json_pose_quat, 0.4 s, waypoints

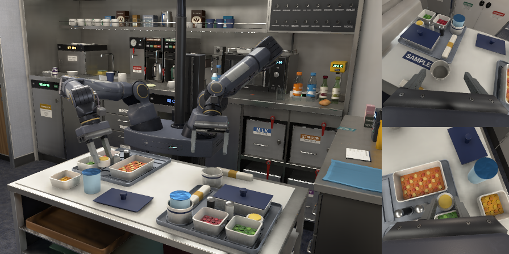R 605 -5 68, 12 42 -90, 96 -27 0, 43. L 488 337 114, 65 16 -74, 25 -97 0, 95. Base. Camera 1530 688 491, -90 -36 -26, -38 93 2
{"right": {"position": [0.605, -0.005, 0.068], "rotation": [0.137, -0.776, -0.589, -0.179], "gripper": 0.043}, "left": {"position": [0.488, 0.337, 0.114], "rotation": [0.044, -0.927, -0.116, -0.355], "gripper": 0.095}, "base": [0.000, 0.000, 0.000]}

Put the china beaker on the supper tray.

{"right": {"gripper": 0.038}, "left": {"position": [0.493, 0.355, 0.100], "rotation": [0.050, -0.925, -0.133, -0.352]}}
